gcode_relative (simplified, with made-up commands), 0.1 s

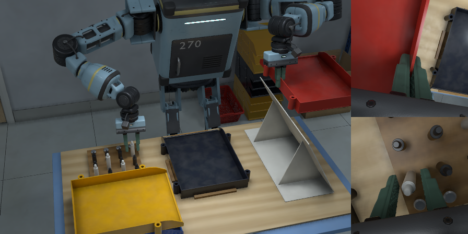R 413 -363 70, 25 -2 -97, -9 -100 0, 32. L 497 177 337, 26 0 -97, 0 -100 0, 3. Base. Camera 1759 -515 1240, -77 19 -60, 23 97 0

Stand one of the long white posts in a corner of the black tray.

T1 G91 G1 X-0.1 Y-0.3 Z-1.5
T2 G91 G1 X0.0 Y0.0 Z0.0 A0.0 B0.0 C0.0 S0.3
